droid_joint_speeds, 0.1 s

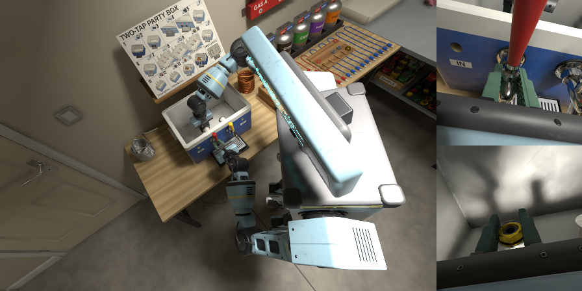R joints 111 54 -120 100 92 -66 -81, 465 -325 145, 3 1 -100, -81 -59 -3, 30. L joints 49 2 -77 101 -4 -48 -138, 387 -218 163, 57 -74 -36, -80 -59 -4, 23. Torso joints 502. Base. Camera 207 273 1079, 17 -46 -87, -99 -5 -16

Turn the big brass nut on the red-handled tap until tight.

[-0.04, -0.37, -0.02, -0.41, 0.30, -0.56, -0.12, 1.00, 0.00, 0.00, 0.00, 0.00, 0.00, -0.01, 0.00, 1.00, 0.000, 0.000, 0.000, 0.00]
